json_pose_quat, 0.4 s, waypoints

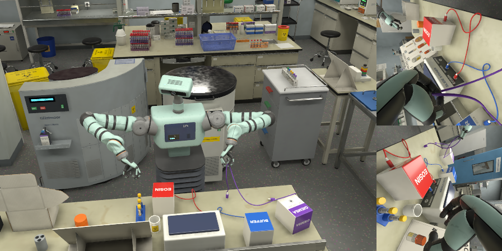R 418 -299 252, 45 -16 -88, 34 94 0, 19, tips 14 17 90, 14 62 92, 5 36 62. L 410 234 264, 64 27 -72, -21 96 17, 0, tips 13 -37 91, 16 -42 92, 6 -38 52. Base. Camera 1918 -198 1427, -86 12 -50, 14 99 -1
{"right": {"position": [0.418, -0.299, 0.252], "rotation": [0.241, 0.166, 0.955, -0.041], "gripper": 0.019, "thumb": [0.014, 0.017, 0.090], "index": [0.014, 0.062, 0.092], "middle": [0.005, 0.036, 0.062]}, "left": {"position": [0.410, 0.234, 0.264], "rotation": [0.357, -0.070, 0.924, 0.118], "gripper": 0.000, "thumb": [0.013, -0.037, 0.091], "index": [0.016, -0.042, 0.092], "middle": [0.006, -0.038, 0.052]}, "base": [0.000, 0.000, 0.000]}

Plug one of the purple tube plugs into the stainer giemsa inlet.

{"right": {"position": [0.418, -0.300, 0.251]}, "left": {"position": [0.403, 0.184, 0.217], "rotation": [0.328, -0.059, 0.937, 0.107], "thumb": [0.019, -0.059, 0.072], "index": [0.022, -0.021, 0.072]}}
